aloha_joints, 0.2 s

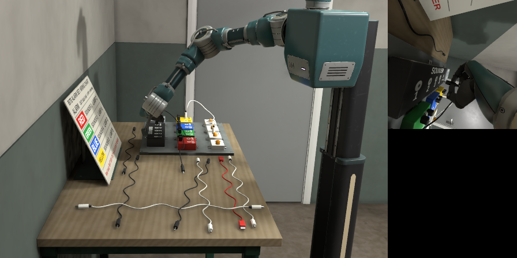R joints 72 55 -116 80 36 -98 74, 430 -525 79, -63 -58 -52, 66 -75 4, 1, tips 17 35 106, 19 56 108, 7 45 62, -10 43 56, -22 42 51. Torso joints 809. Base. Camera 774 1261 591, -26 -92 -29, -97 26 3
[1.260, 0.957, -2.029, 1.393, 0.630, -1.718, 1.297, 0.01, 0.017, 0.035, 0.106, 0.019, 0.056, 0.108, 0.007, 0.045, 0.062, -0.010, 0.043, 0.056, -0.022, 0.042, 0.051, 0.809, 0.000, 0.000, 0.000]

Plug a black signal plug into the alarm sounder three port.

[1.235, 0.943, -2.026, 1.371, 0.624, -1.705, 1.317, 0.00, 0.018, 0.040, 0.104, 0.020, 0.051, 0.105, 0.007, 0.045, 0.062, -0.010, 0.044, 0.055, -0.022, 0.042, 0.051, 0.809, 0.000, 0.000, 0.000]
